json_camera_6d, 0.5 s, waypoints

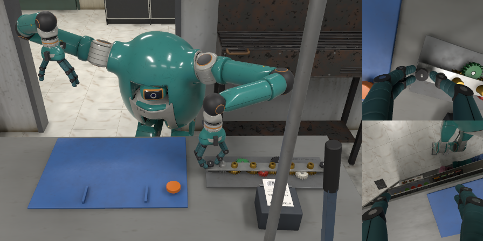R -481 -160 1463, 0 83 56, 97 14 -21, 126, tips 0 -75 146, 12 74 147, -12 74 147. L 103 143 1296, 0 83 56, 97 -13 20, 27, tips 0 22 145, 12 -21 146, -12 -21 147. Base. Camera 902, 0 -83 -56
{"right": {"position": [-0.481, -0.160, 1.463], "rotation": [0.249, -0.543, 0.802, 0.968, 0.141, -0.206], "gripper": 0.126, "thumb": [0.000, -0.075, 0.146], "index": [0.012, 0.074, 0.147], "middle": [-0.012, 0.074, 0.147]}, "left": {"position": [0.103, 0.143, 1.296], "rotation": [-0.239, -0.548, 0.802, 0.971, -0.134, 0.197], "gripper": 0.027, "thumb": [0.000, 0.022, 0.145], "index": [0.012, -0.021, 0.146], "middle": [-0.012, -0.021, 0.147]}, "base": [0.000, 0.000, 0.000]}

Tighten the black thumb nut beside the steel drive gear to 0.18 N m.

{"right": {"position": [-0.481, -0.160, 1.463], "rotation": [0.249, -0.543, 0.802, 0.968, 0.141, -0.206], "gripper": 0.126, "thumb": [0.000, -0.075, 0.146], "index": [0.012, 0.074, 0.147], "middle": [-0.012, 0.074, 0.147]}, "left": {"position": [0.103, 0.144, 1.296], "rotation": [0.044, -0.564, 0.825, 0.999, 0.025, -0.036], "gripper": 0.017, "thumb": [0.000, 0.017, 0.145], "index": [0.012, -0.017, 0.146], "middle": [-0.012, -0.016, 0.147]}, "base": [0.000, 0.000, 0.000]}
